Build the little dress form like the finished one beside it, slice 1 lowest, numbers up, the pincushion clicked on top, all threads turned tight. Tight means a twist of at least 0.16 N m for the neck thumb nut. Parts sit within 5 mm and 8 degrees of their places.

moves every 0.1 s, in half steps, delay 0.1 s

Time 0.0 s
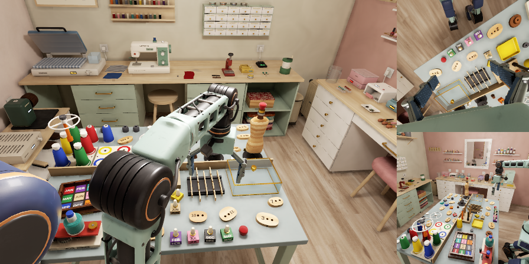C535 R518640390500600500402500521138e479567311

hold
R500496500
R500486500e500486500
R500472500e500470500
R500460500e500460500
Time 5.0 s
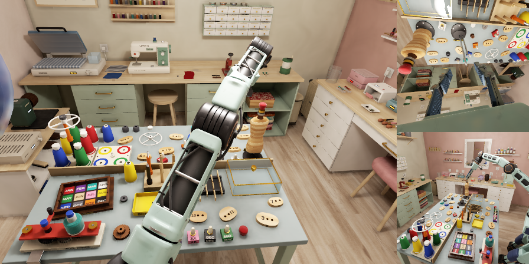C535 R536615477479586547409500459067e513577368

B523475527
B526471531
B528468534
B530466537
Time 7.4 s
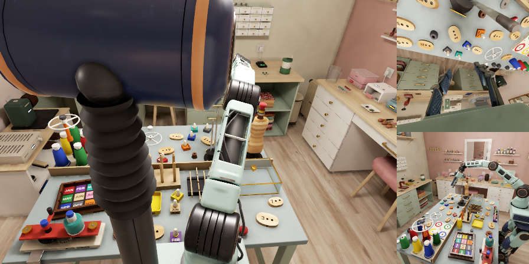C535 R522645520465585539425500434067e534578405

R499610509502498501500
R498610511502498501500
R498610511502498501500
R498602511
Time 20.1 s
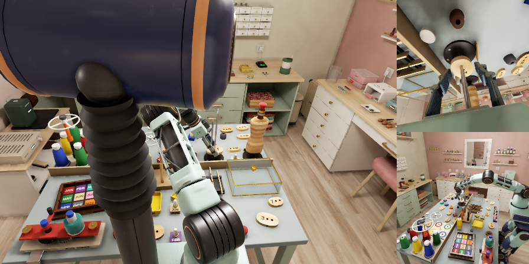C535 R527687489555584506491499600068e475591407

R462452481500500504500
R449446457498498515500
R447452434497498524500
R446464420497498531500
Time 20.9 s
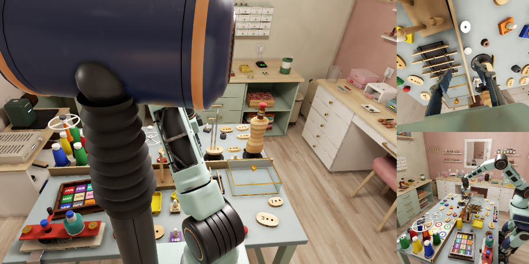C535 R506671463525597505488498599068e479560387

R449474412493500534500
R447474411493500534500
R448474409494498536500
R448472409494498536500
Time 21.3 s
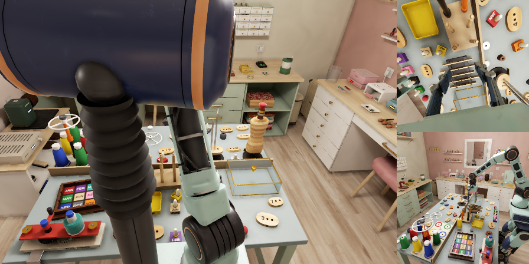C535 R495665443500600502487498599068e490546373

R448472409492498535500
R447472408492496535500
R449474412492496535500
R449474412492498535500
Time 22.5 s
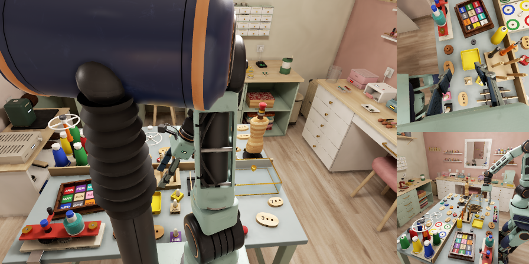C535 R474655407453588494484499599068e508534346

B500507500
B500514500
B500520500
B500526500
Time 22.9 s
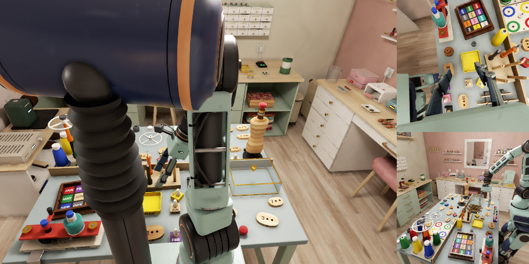C535 R470655407453588494484499599068e505534346

B499530501
B499532501
R498500499 B500533500
B500532500
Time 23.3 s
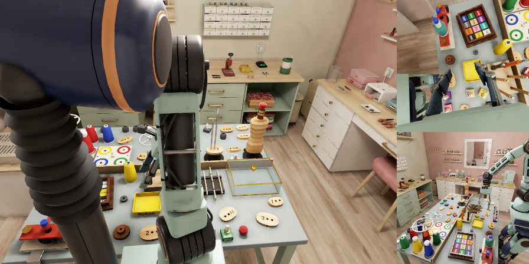C535 R456655405453588493484499599068e492534345

B500529501
B500525501
B500519500
B500513500
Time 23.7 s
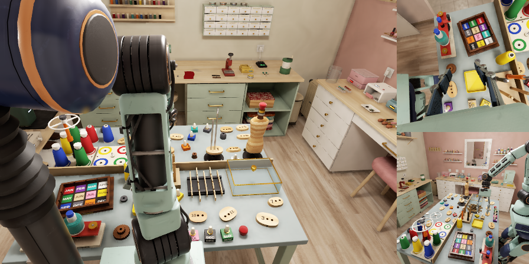C535 R444655404454588493484499599068e479534344

B500507500
hold
hold
hold
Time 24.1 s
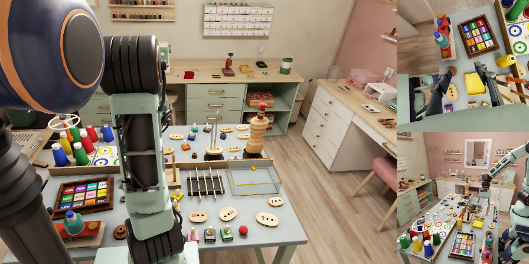C535 R441655404454588493484499599068e475534344

hold
R515520488500500504500
R529542476498500511500
R542560463496498514500
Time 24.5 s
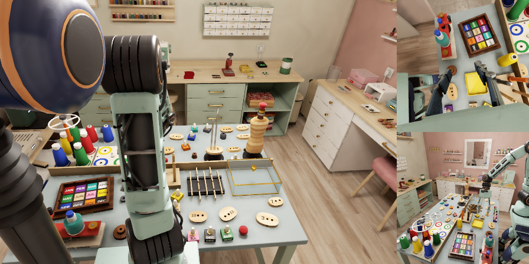C535 R444658402451587493484499599068e476534345

R552572454497498517500
R556578452497498517500
R557580450496498518500
R557578450496498518500
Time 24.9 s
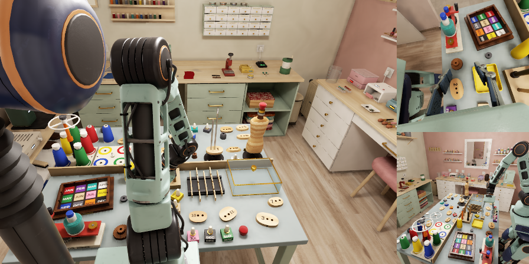C535 R455673392441580490483500598068e476538360

R554572456498498515500
R545560462499498513500
R531542472499498509500
R517522484
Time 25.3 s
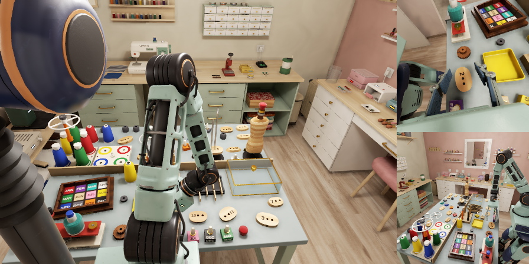C535 R465688383431572488482499598068e487552384

hold
hold
hold
R500520500
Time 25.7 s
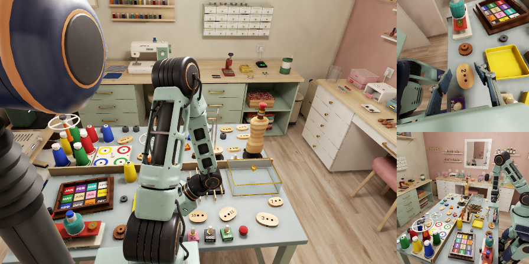C535 R467689382431571487481499598068e489555387

R500538500
R500544500
R500540500
R500530500500502500500
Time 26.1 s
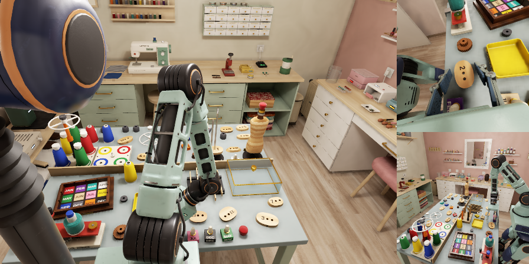C535 R467697382431571487481500598068e492561393

R500520500
hold
hold
hold
R500502500500500500483
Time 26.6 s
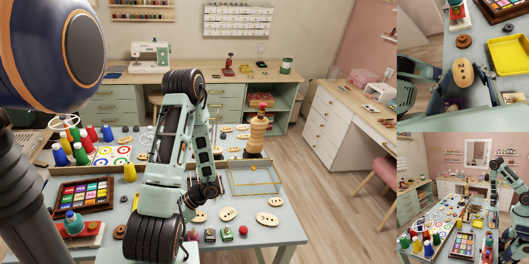C535 R467701382431571487482500598068e493566396

hold
hold
hold
hold
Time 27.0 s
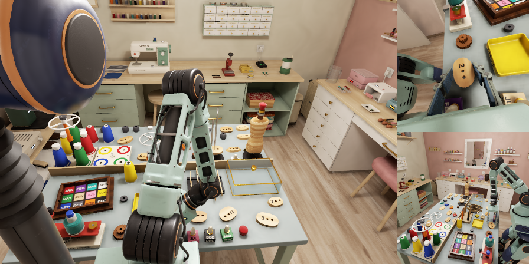C535 R467700382431571487482500598057e493566396

hold
R501488503501498498500
R501462506501496498490
R506444513500486500500
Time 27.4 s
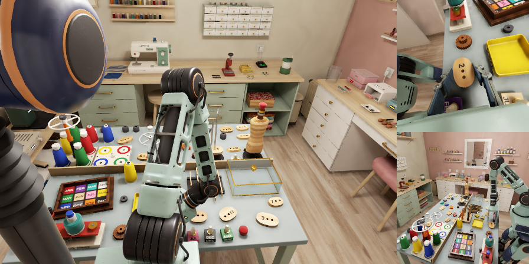C535 R467699382431572487481500598057e493565395

R515448528499474502500
R523456543497464501500
R524462545500462500500e467496501
R523466543500462500500e471502505
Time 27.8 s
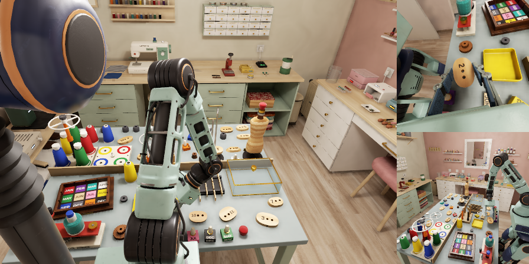C535 R471688389436572473461500592056e486557389

R523468543500462500500
R523468543499462502500
R523468543499464502500
R524466545500464500500
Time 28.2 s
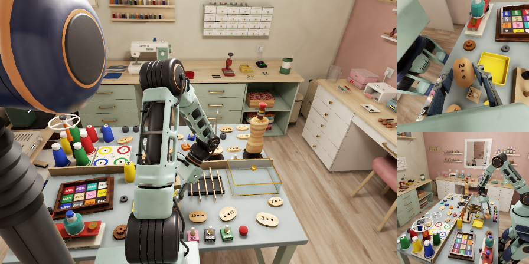C535 R476680399446571455436500577056e481558391

R523466543500464500500
R523468543500462500500
R524468545500462500500
R523468543500464500500
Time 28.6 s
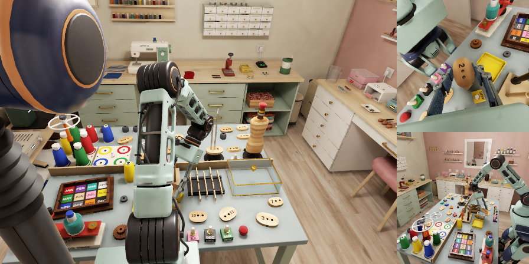C535 R481673409461571442417501556056e478561393

R523466543500464500500
R525466544500462500500
R524468545500462500500
R524466545500462500500
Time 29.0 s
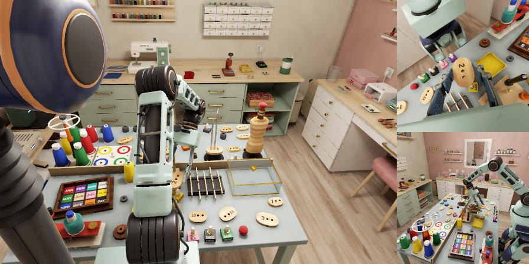C535 R486665418479571433405501530056e476564397

R523468543500462500500
R523468543500462500500
R524466545500462500500
R525466544500464500500
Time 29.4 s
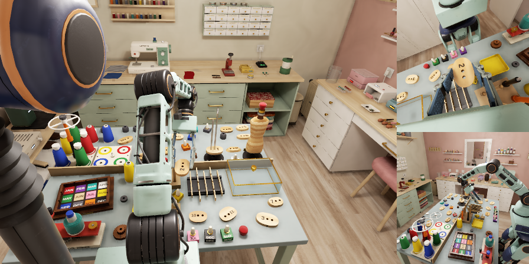C535 R491658428499571430400501502056e474569400

R525468544500462500500
R524468545498462499500
R524466545498464499500
R526466545500462500500
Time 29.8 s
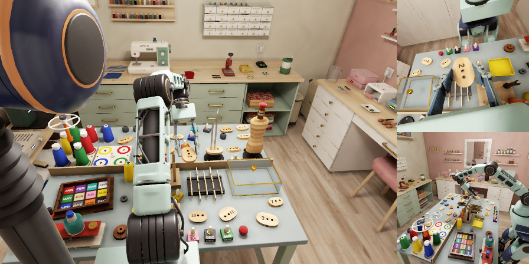C535 R496650438519571432404501474056e473573402

R526466545500462500500
R522468544500464500500
R524470545501462498500
R525468546501462498500
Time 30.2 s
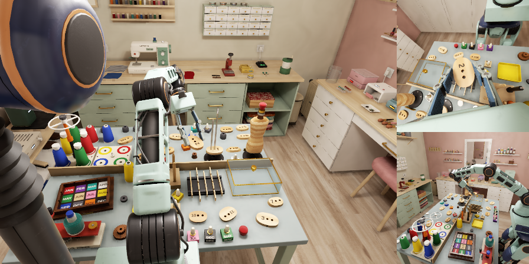C535 R502643448537571440415500448056e471576404

R525466546500462500500
R525468546500462500500
R525468546501462498500
R525468546501462498500
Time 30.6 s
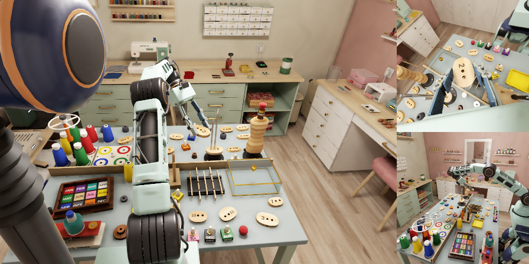C535 R507635459553571453434500425056e469576404

R527468547500462500500
R527470547500462500500
R527470547501462498500
R527470547501462498500
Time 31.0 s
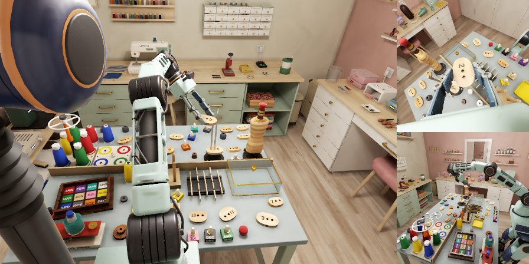C535 R513629469564570470457500410056e469574403

R529472548500460500500
R530474550500460500500
R530474550502462501500
R532476548502464501500
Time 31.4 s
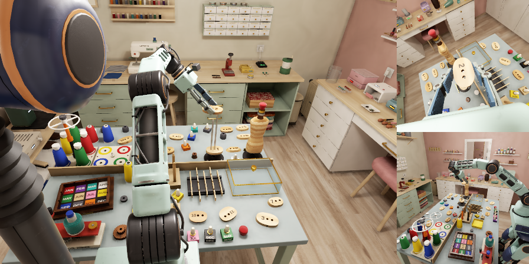C535 R519622480570570489485500401056e470569400

R529482544501466498500
R521494534501474498500
R512514519502486501500
R505522508500494500500
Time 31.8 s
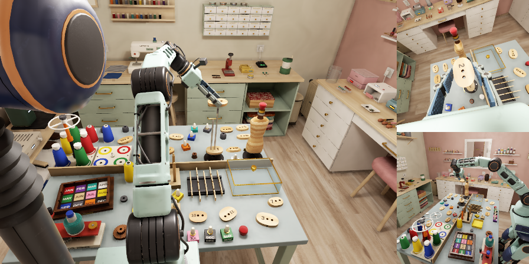C535 R525620488571570505507500400056e473565397

hold
hold
R500500500
hold
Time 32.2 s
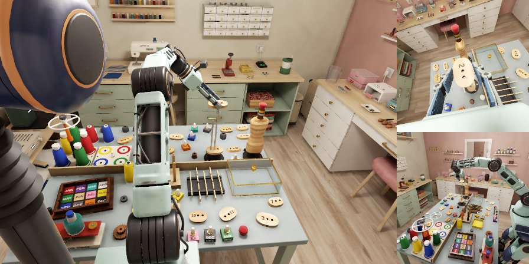C535 R525622489571570506509500400056e473565397

R501504498
R504508498502500501500
R504512498
R503514499
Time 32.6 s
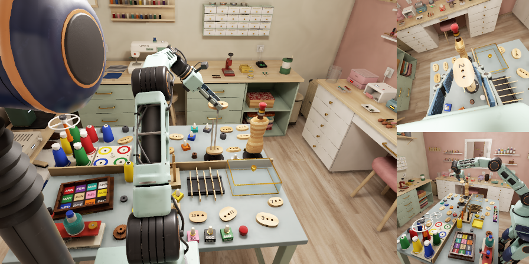C535 R526624488571570507509501400056e473565396

R500518500
R498522499
R498524499
R498524499
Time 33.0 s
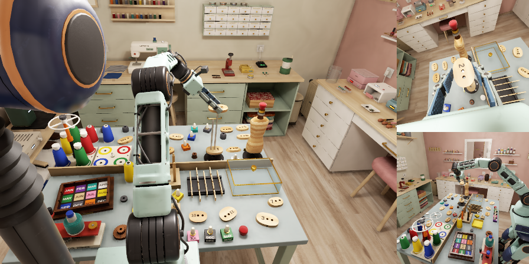C535 R526628488571570507509501400056e473565397

R501522498
R500514500
R500508500499500502500
R502504501
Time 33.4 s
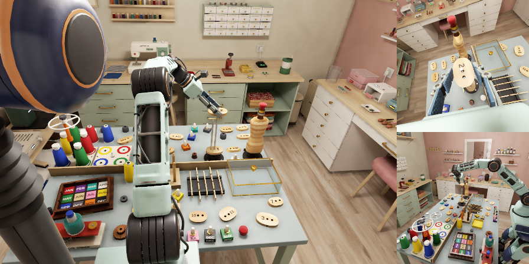C535 R526632488571570507509501400056e473565397

hold
R501502503
R502502504
hold
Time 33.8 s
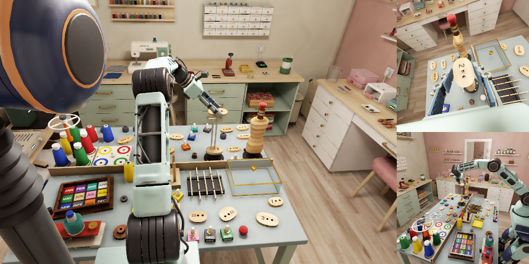C535 R526632489570571507509500400056e473566398

hold
R502502501
R500504500
hold
hold
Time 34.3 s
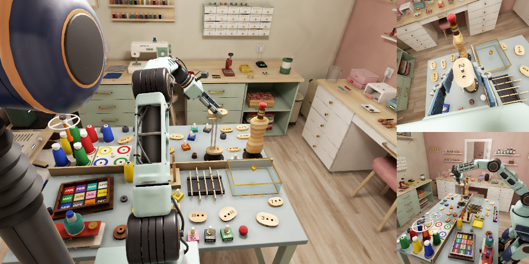C535 R526633489570571507509500400056e473566398

hold
R500520500e491504499
R500540500501498498500
R500544500
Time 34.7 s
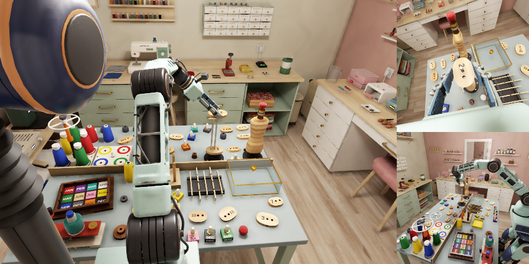C535 R526636488570571507509501400056e472566398

R500536500
R500546500
R500566500499500502500
R500590500
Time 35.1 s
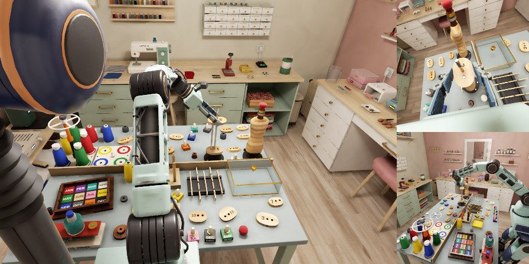C535 R526646488571570507510501400056e471569399

R500600500
R500604500
R500604500
R500596500
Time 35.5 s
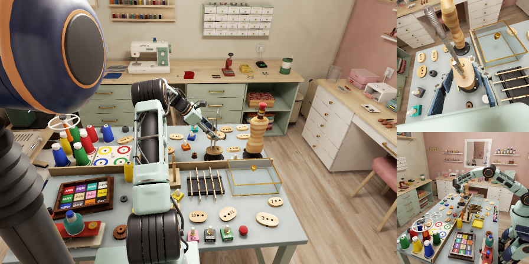C535 R526668488571571507510500400056e470577405

R500582500
R500556500
R500532500
R500510500
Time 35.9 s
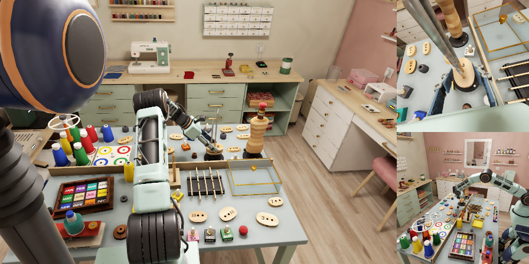C535 R526684488570571507510500400056e469587409

hold
R500502500
hold
R500502500500500500511
hold
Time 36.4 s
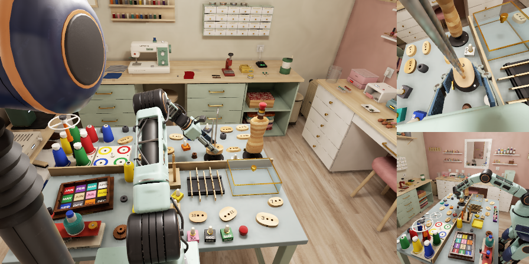C535 R526684488571570507510501400056e469587410

hold
hold
R497496501
R480480497
